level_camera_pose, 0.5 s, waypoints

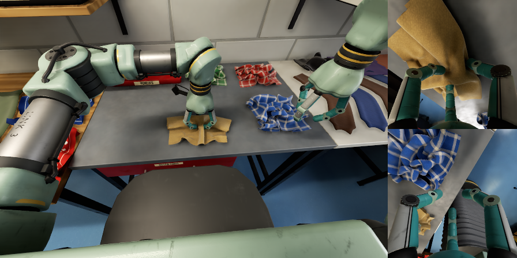R 323 299 296, 0 100 0, 1 0 -100, 44, tips 0 -30 146, 26 15 147, -26 15 147. L 19 406 351, 0 100 0, -2 0 100, 41, tips 0 39 146, 15 -16 142, -17 -17 142. Base. Head -5 51. Camera 1208, 0 78 62, 100 0 0
R581575324500600500501500400044t500500500i500500500m500500500 L505602338500600500498500600041t500500500i500500500m500500500 B500500500 E500500

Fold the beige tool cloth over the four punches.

Rm499500500 L505603338500600499498501600024t500486499i501506502m500507502
